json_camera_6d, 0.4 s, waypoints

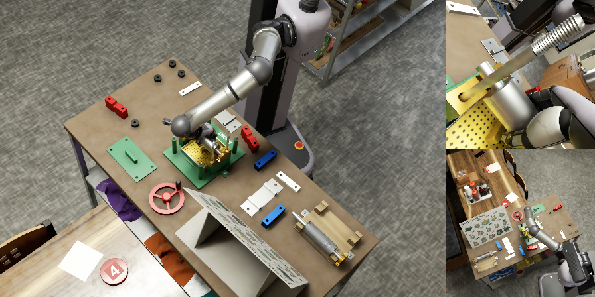R -71 -28 1875, -1 58 81, 72 -56 41, 23, tips 10 23 106, 19 61 105, 3 58 108, -13 61 106. Base. Camera 1646, 6 -54 -84
{"arm": {"position": [-0.071, -0.028, 1.875], "rotation": [-0.689, -0.595, 0.413, 0.724, -0.556, 0.408], "gripper": 0.023, "thumb": [0.010, 0.023, 0.106], "index": [0.019, 0.061, 0.105], "middle": [0.003, 0.058, 0.108], "ring": [-0.013, 0.061, 0.106]}, "base": [0.000, 0.000, 0.000]}

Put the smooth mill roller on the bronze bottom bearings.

{"arm": {"position": [-0.069, -0.025, 1.883], "rotation": [-0.683, -0.602, 0.413, 0.730, -0.551, 0.405], "gripper": 0.008, "thumb": [0.011, 0.059, 0.092], "index": [0.018, 0.043, 0.100], "middle": [0.004, 0.042, 0.102], "ring": [-0.011, 0.047, 0.102]}, "base": [0.000, 0.000, 0.000]}
